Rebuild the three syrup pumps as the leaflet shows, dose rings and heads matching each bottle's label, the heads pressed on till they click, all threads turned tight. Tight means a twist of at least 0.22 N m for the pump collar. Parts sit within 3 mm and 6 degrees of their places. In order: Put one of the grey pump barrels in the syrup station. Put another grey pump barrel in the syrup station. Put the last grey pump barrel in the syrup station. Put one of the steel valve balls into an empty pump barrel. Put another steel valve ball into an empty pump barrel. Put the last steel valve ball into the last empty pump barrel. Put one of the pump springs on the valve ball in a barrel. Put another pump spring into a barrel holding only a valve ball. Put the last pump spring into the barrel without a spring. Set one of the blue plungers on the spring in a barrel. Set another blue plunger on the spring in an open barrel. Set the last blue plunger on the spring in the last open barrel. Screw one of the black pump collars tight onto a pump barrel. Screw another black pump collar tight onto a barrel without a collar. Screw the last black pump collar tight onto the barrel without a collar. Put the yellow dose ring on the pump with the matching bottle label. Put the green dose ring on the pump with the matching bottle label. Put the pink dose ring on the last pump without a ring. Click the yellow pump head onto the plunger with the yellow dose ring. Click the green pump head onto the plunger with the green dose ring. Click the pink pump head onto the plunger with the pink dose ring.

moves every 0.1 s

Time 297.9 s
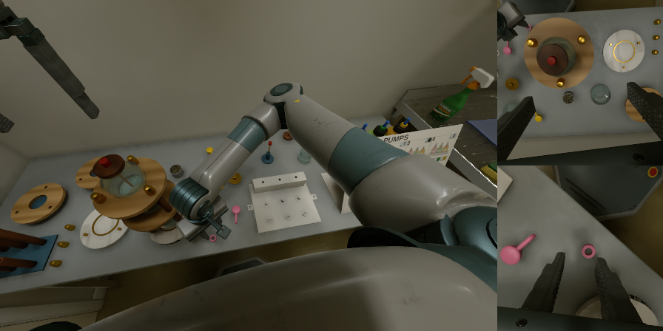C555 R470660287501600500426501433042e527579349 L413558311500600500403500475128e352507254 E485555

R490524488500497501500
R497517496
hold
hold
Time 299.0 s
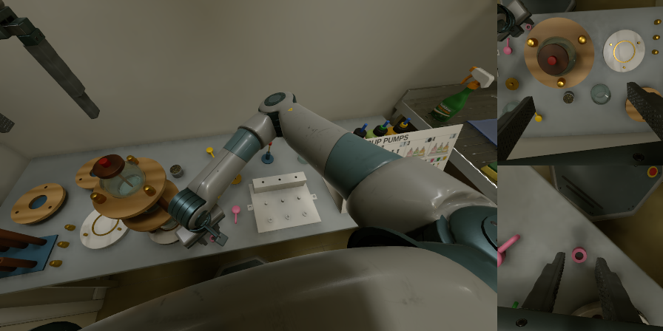C555 R468665285500600500427500431042e524584347 L413558311500600500403500475128e352507254 E485555

hold
hold
hold
R501507499
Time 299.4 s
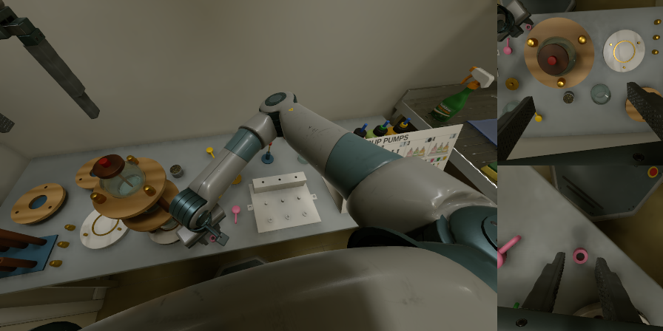C555 R468666285500600500427500431042e524584347 L413558311500600500403500475128e352507254 E485555

R501515499
R501519499
R501518499
R501515500
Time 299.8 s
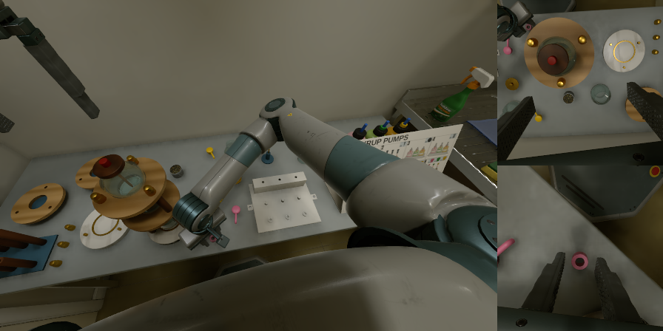C555 R468672285500600500427500431042e524588346 L413558311500600500403500475128e352507254 E485555

R501512500
R501507499
R501503499
hold
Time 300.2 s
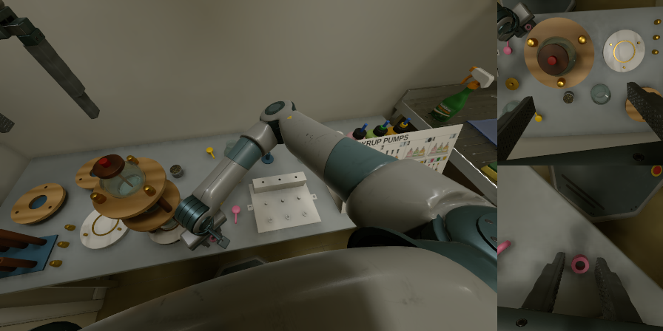C555 R468674285500600500427500431042e525590345 L413558311500600500403500475128e352507254 E485555

hold
R501499499500500500476
hold
hold
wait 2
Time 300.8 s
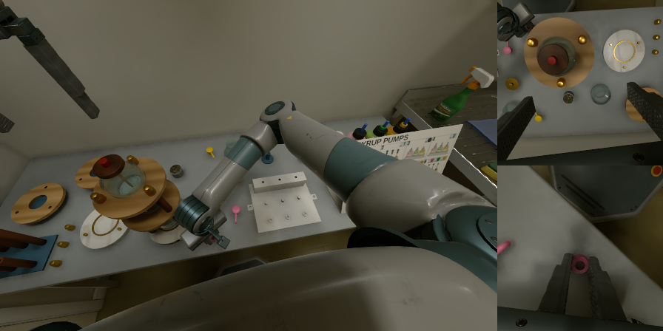C555 R468674285500600500427500431022e525590345 L413558311500600500403500475128e352507254 E485555

hold
R506486503500501500500
R513474508500503500500
R527467518500505500500
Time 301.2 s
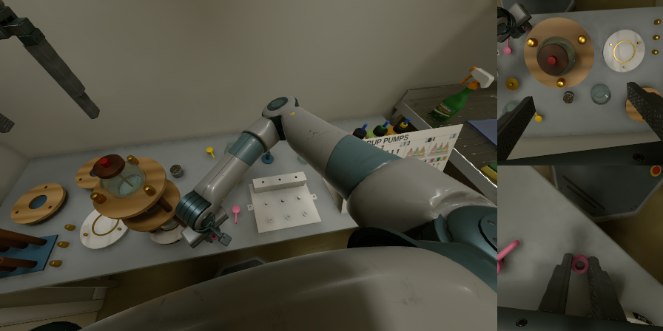C555 R471669287500600500426500433022e526588347 L413558311500600500403500475128e352507254 E485555

R541469527500506500500
R551473534500507500500
R556476537500507500500
R557479538500507500500
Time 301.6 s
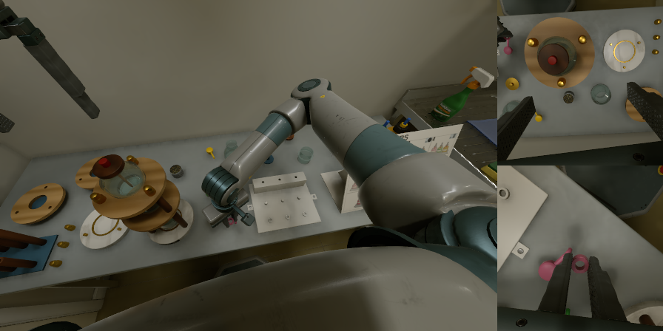C556 R485661297500600500421500438022e546579353 L413558311500600500403500475128e352507254 E485555

R557480537500507499500
R557480537500507499500
R557480537500507499500
R557481538500507500500
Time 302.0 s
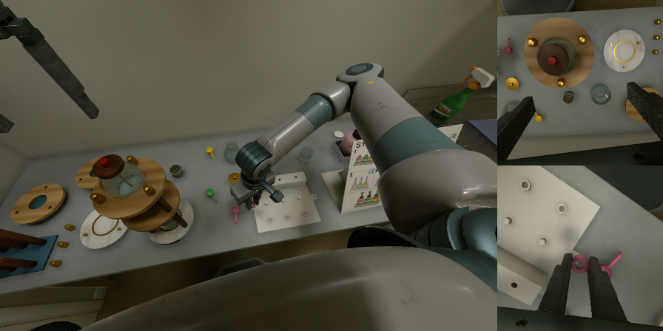C556 R504655310500600500417500445022e573570355 L412558311500600500403500475128e351507254 E485555

R557481538500507500500e584468483
R557481538500507500500
R557480538500508499500
R557481538500508499500
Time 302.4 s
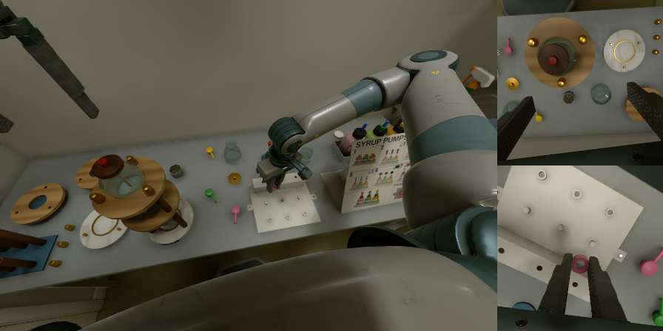C556 R523648323499600500412499452022e602559347 L412558311500600500403500475128e351507254 E485555

R557481538501508499500
R557481538501507500500
R556481537501507500500e557483458 Le501500503
R556480538500507500500
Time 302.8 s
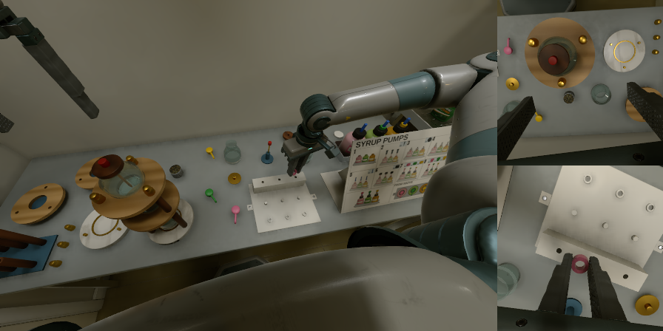C556 R542642336499600500408499460022e625553333 L412558311500600500403500475128e351507254 E485555

R556480538500507499500
R556480538500507499500
R556481538501507499500
R556481538501507499500
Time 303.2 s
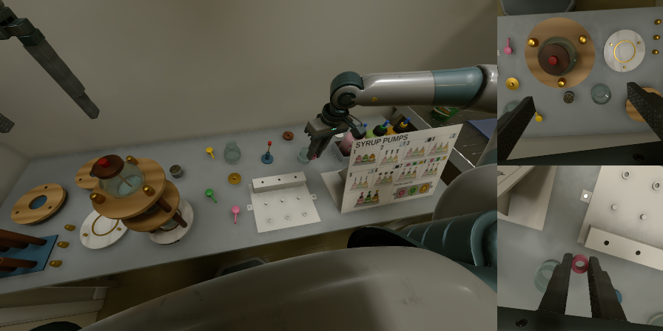C556 R564635351499600500405499469022e639551318 L412558311500600500403500475128e351507254 E485555

R556481537501508499500
R556480537500508499500e518497476
R556480538500507499500e513494481
R556480538500507499500
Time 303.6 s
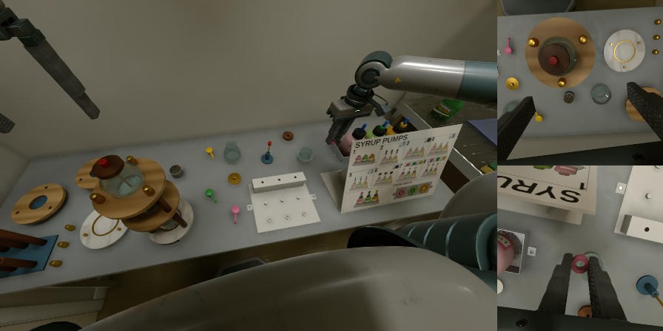C555 R583628364499600499403499477022e646550309 L412558311500600500403500475128e351507254 E485555

R556480538501507499500
R556480537501507499500
R556481537501507499500
R556481538501507499500
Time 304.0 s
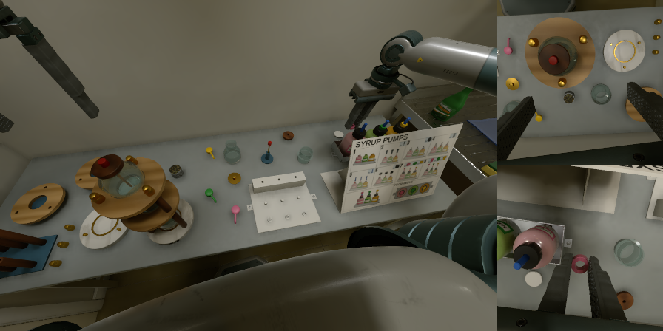C556 R602622377499600500401499485022e648549305 L412558311500600500403500475128e351507254 E485555

R555483538501507499500
R551489535501507499500
R544496530501506499500e492495512
R530507520
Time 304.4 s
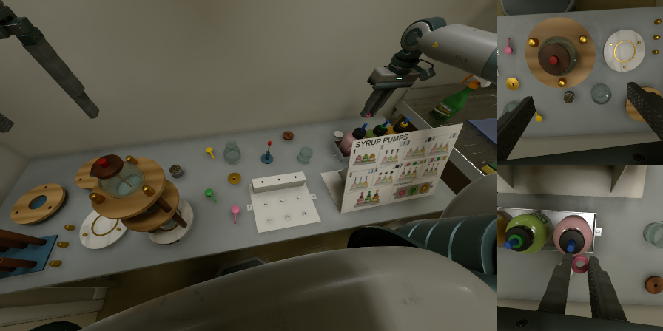C556 R618619387499600500400499492022e647548307 L412558311500600500403500475128e351507254 E485555

R516514511501503499500
R506513504
R501507501
hold
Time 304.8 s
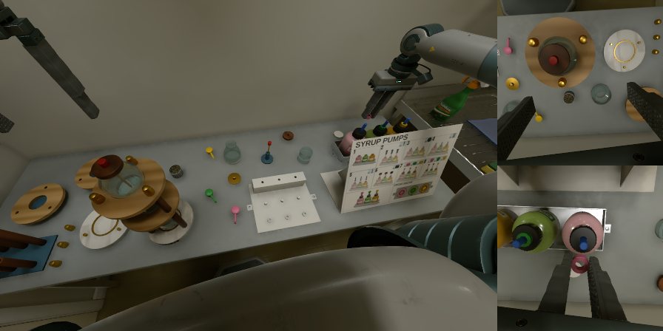C556 R622623391500600500400500495022e646549308 L412558311500600500403500475128e351507254 E485555

hold
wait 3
R498498498
R497498497
hold
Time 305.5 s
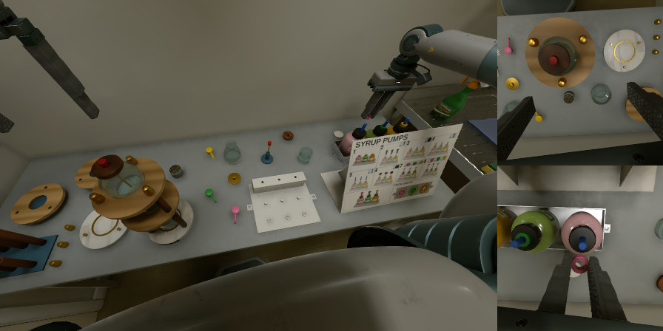C556 R622623391500600500400500495022e646549308 L412558311500600500403500475128e351507254 E485555

hold
hold
R500501492
R500504486
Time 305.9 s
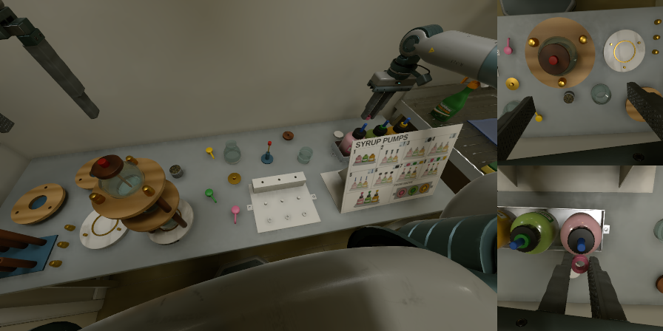C556 R622624389500600500400500495022e646549308 L412558311500600500403500475128e351507254 E485555

R500508485
R500510488
R500510493
R499508497
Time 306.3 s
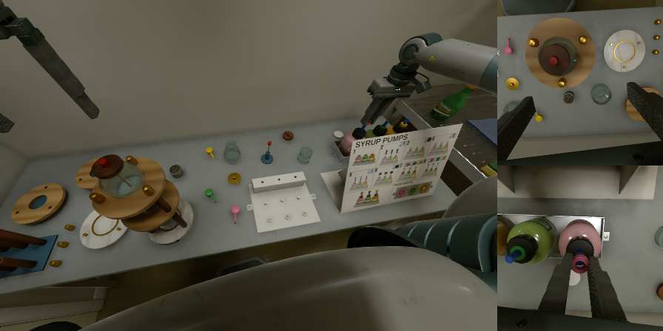C555 R622627386500600500400500495022e648550305 L412558311500600500403500475128e351507254 E485555

R499505499
hold
hold
hold
R499506498
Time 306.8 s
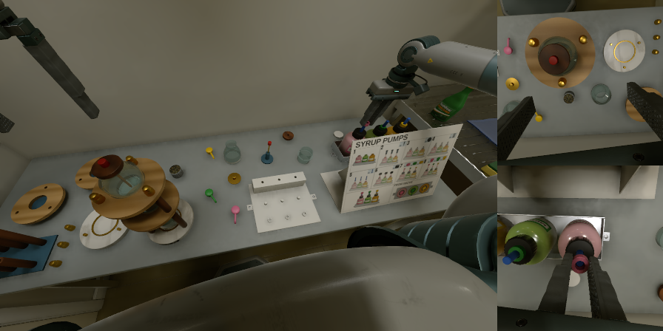C556 R622628386500600500400500495022e648551305 L412558311500600500403500475128e351507254 E485555

R499513498
R500518498
R500518499
R500515499
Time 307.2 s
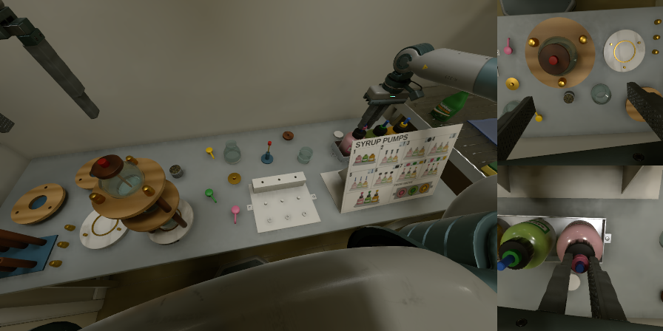C556 R622634386500600500400500495022e648552306 L412558311500600500403500475128e351507254 E485555

R499512499
hold
R499502498500500500514
hold
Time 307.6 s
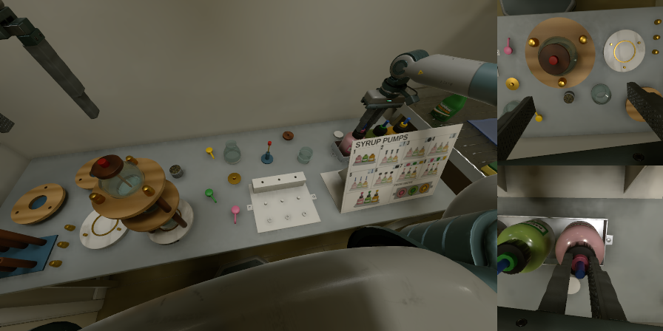C556 R622637386500600500400500495031e648553306 L412558311500600500403500475128e351507254 E485555

R499499499
hold
R499496499
R499481499
R497464499500501500516
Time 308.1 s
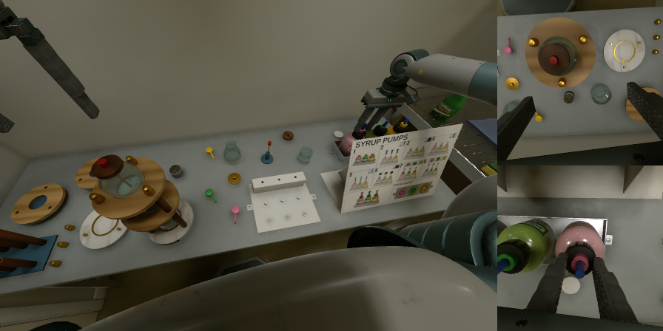C556 R622636386500600500400500495036e648552306 L412558311500600500403500475128e351507254 E485555

R483458498500506500500
R466462498500512500500
R449477498500518500500e487489519
R439490499500521500500
